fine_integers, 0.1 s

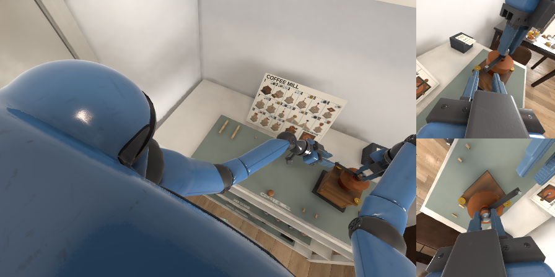R 680 -229 226, 0 2 -100, 46 89 1, 24. L 665 -106 209, 47 -79 -39, -84 -53 6, 32. Base. Camera 81 48 882, 40 37 -84, 67 -74 0
68016,-22886,22615,-7494,-30415,-259,2412,66496,-10637,20876,19712,-10300,12571,3190,0,0,0

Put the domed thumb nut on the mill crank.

68015,-22876,22273,-7486,-30382,-291,1871,67372,-11929,20964,19665,-10357,12531,3190,12,-9,-1
